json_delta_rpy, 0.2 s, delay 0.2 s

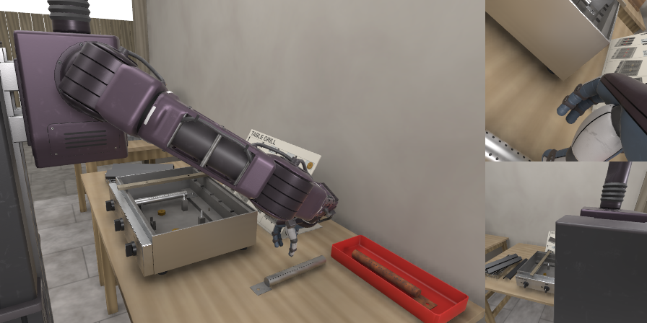R 497 -98 49, 0 0 -100, 0 100 0, 38, tips 12 14 105, 20 64 105, 6 64 105, -8 34 55, -17 32 50. Base. Camera -10 -702 537, 49 81 -31, 86 -51 3

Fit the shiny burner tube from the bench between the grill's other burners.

{"arm": {"position": {"x": 3.9, "y": -7.2, "z": -1.6}, "rotation": {"roll": 0.0, "pitch": -0.3, "yaw": 0.3}}}
